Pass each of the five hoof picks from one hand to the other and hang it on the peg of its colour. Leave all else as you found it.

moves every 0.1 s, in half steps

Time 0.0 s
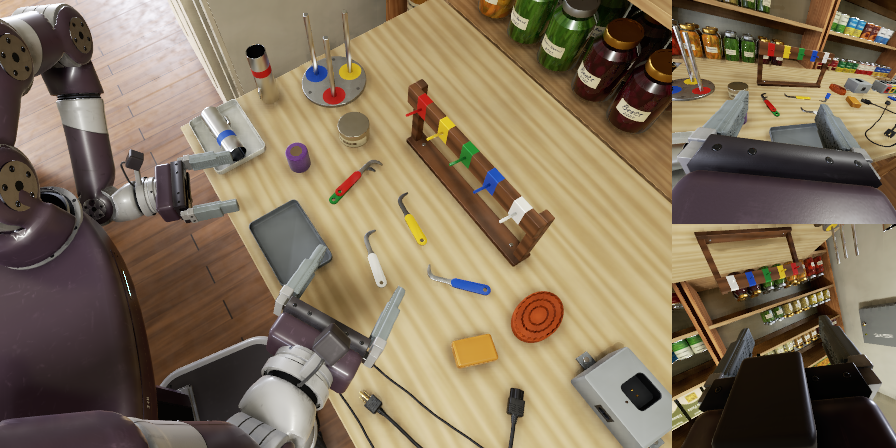C563 R494630297541533585413485547094e451546241 L438671358597508521521501402094e380615391

R499498497 L499498497
hold
Re492502498 Le502500501
R501498498e487504496 L501498498e502500501
Re479506493 L501496498e501500503
R499496497e473508492 Le501500503
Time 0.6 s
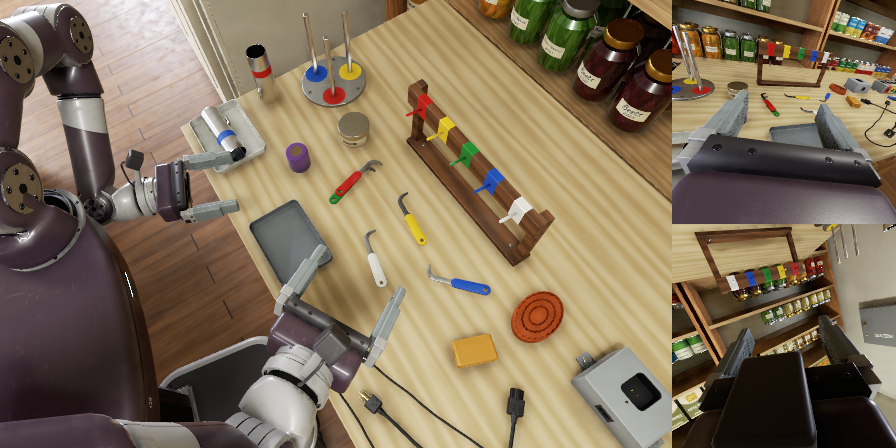C563 R495630297541534585413485548094e448546241 L438671358597509521521500402094e381615391

Re473510492 Le499502502
Re477510493 Le497502501
Re483508495 Le498500499
Re487506496 Le498500499
Re490506497 Le498502499
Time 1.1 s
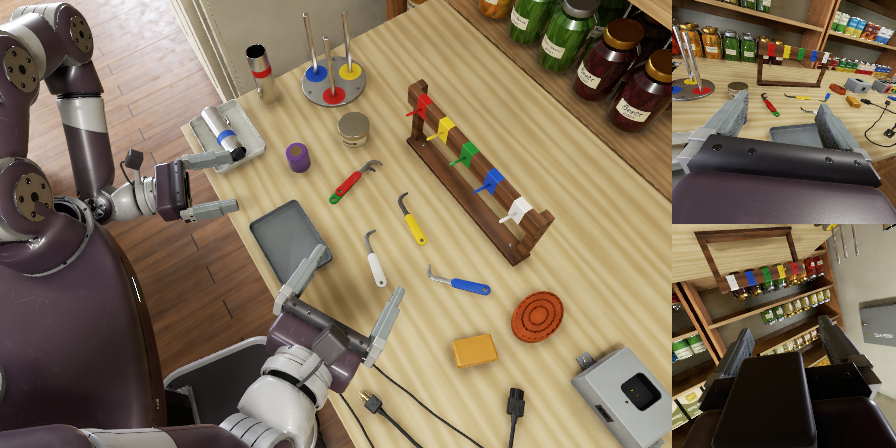C563 R494630297541534585413485548094e443549239 L438671358597509521521500402094e381615391

Re492506498 Le499502497
Re494504498 Le501502498
Re496504499 L499498497e498502499
Re496504499 Le496502499
Re496504499 Le499500497
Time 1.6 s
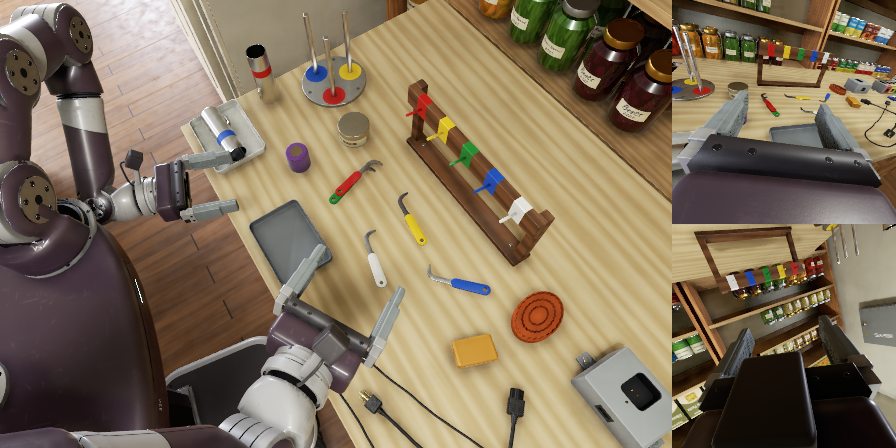C563 R494630297541534585413485547094e441549239 L438671358597508522522501402094e380615391

Re496504499 Le501500498
Re496502499 Le500502500
Re487508496
Re479512493
Re477514493
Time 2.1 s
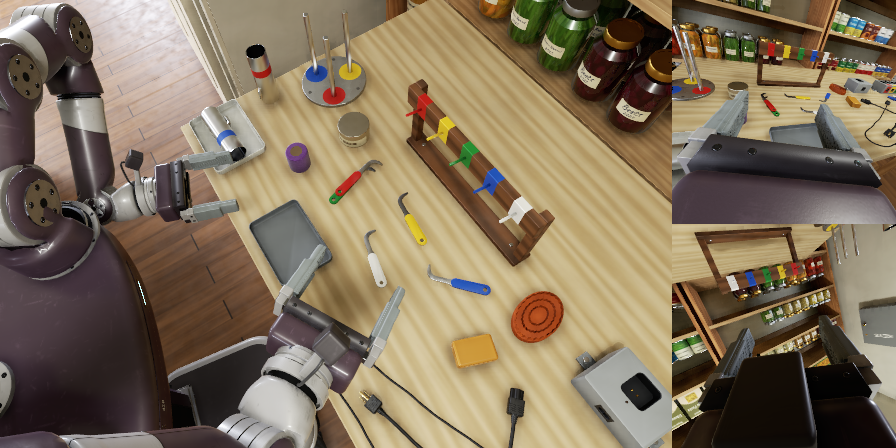C563 R494630297541534585413485547094e438551238 L438671358597509521521500402094e380615391

hold
hold
hold
hold
R501500498
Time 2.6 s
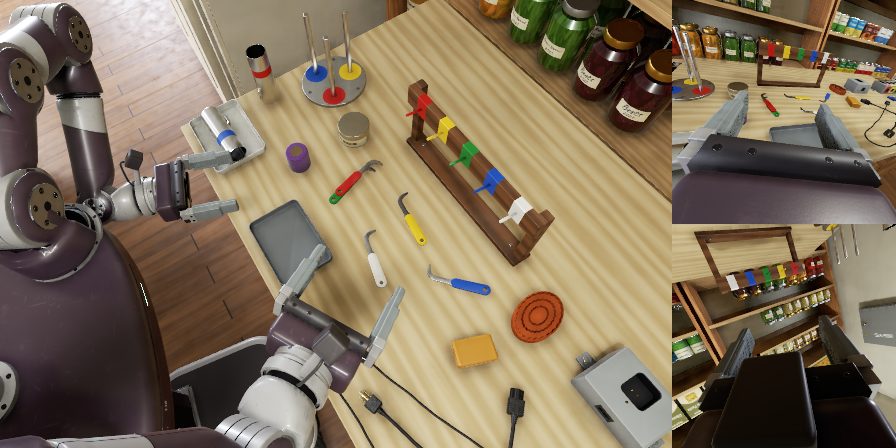C563 R494630297541534585413485547094e436552237 L438671358597508521521500402094e380615391

hold
hold
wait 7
R502506501501506509500 L507494490508506501500
R503516505500512519460 L519486481518512502460
R507530513502522532460 L535476469530522503460
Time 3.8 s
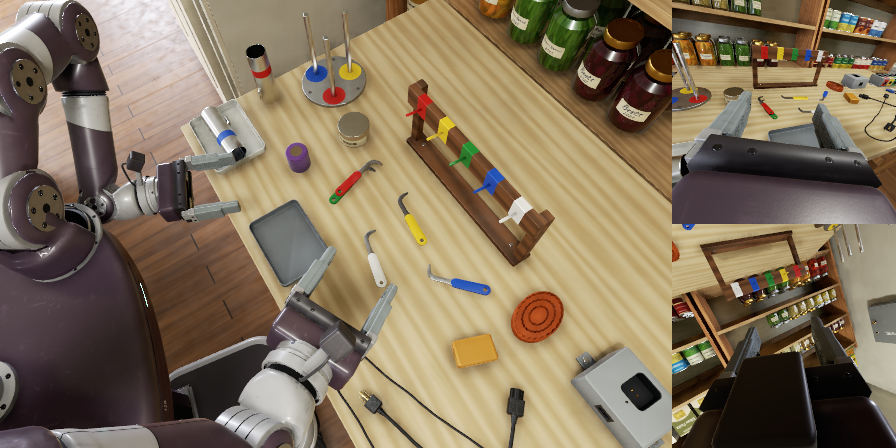C563 R495633298542537583418476553059e437552238 L441669355598508516515510402071e384614391

R509542518503532545461 L547468456543530503460
R510550520502536553500 L556464449551534499484
R509552519503538558500 L560460443555534492500
R506554521502540559500 L560456442557534486500
R506554521502542559500 L560454442558534483500
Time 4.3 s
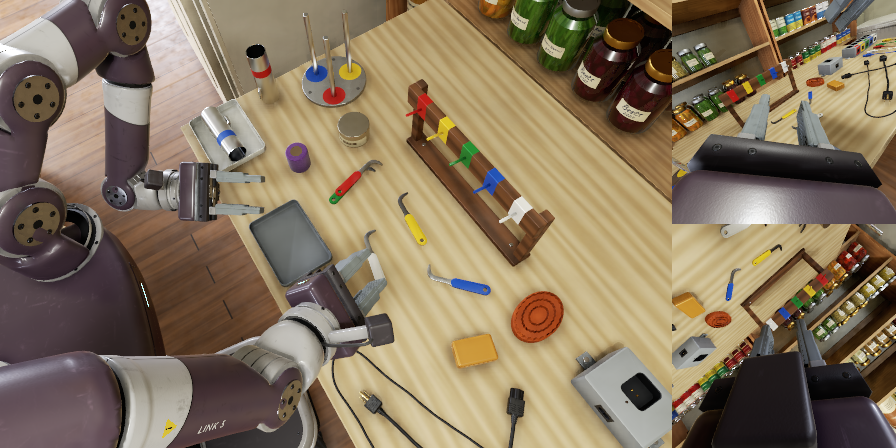C563 R498647305544558568462443573035e441553246 L456659342599502488489555418040e413600380

R503552522503542558500 L563452440555534478500
R502552521503540558500 L564450436550532474500
R502552521502540559500 L564450436548530469500
R503552522504540560500 L564450438544526466500
R501552523505540558500 L560452443536522467500
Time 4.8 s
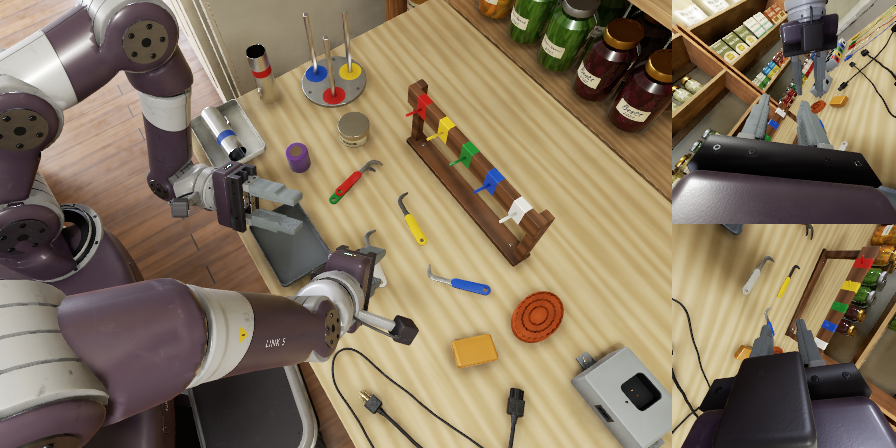C563 R499661311529577556525437574035e451557256 L474647325591489460490588454040e432587359

R500550525503540558500 L549458451528520471500
R500548525503542558500 L534472467517514480500
R498548527505542558500 L518484483510506488500
R498548527504542560500 L506492494504502495500
R498548527504540560500
